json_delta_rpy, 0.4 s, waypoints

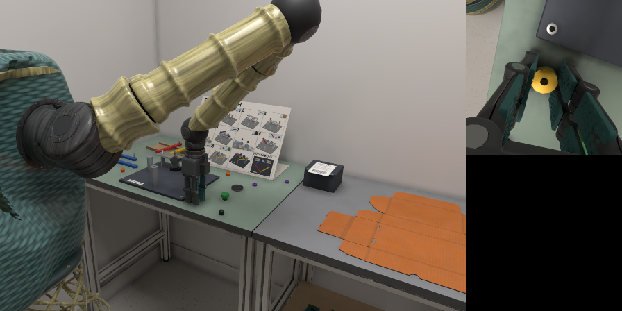R 487 -245 23, 0 1 -100, 100 -7 0, 24. Base. Camera -446 -786 563, 86 37 -34, 41 -91 3

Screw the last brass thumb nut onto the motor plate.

{"arm": {"position": {"x": 14.7, "y": 19.5, "z": 54.4}, "rotation": {"roll": -0.3, "pitch": -0.2, "yaw": 17.1}, "grip": 0.00}}
